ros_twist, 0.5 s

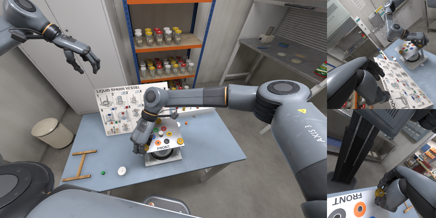R 319 126 197, -7 2 -100, -92 38 7, 20, tips 16 28 123, 25 65 124, 6 64 124, -14 42 57. L 524 421 411, 0 0 -100, -34 94 0, 40, tips 16 -18 123, 26 -75 125, 6 -75 125, -13 -40 67. Base. Head 10 48. Camera 129 14 671, 66 12 -74, 18 -98 0

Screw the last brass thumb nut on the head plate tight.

right_twist: {linear: {x: 0.004, y: -0.002, z: -0.001}, angular: {x: -0.01, y: 0.00, z: 0.19}}
right_gripper: {position: 0.027}
right_thumb: {thumb_x: -0.008, thumb_y: -0.058, thumb_z: 0.019}
right_index: {index_x: 0.002, index_y: 0.034, index_z: 0.008}
right_middle: {middle_x: 0.000, middle_y: 0.027, middle_z: 0.011}
right_ring: {ring_x: 0.000, ring_y: 0.000, ring_z: 0.000}
left_twist: {linear: {x: 0.000, y: 0.000, z: 0.000}, angular: {x: 0.00, y: 0.00, z: 0.00}}
left_gripper: {position: 0.040}
left_thumb: {thumb_x: 0.000, thumb_y: 0.000, thumb_z: 0.000}
left_index: {index_x: 0.000, index_y: 0.000, index_z: 0.000}
left_middle: {middle_x: 0.000, middle_y: 0.000, middle_z: 0.000}
left_ring: {ring_x: 0.000, ring_y: 0.000, ring_z: 0.000}
cmd_vel: {linear: {x: 0.000, y: 0.000}, angular: {z: 0.000}}
head: {pan: 0.00, tilt: 0.00}
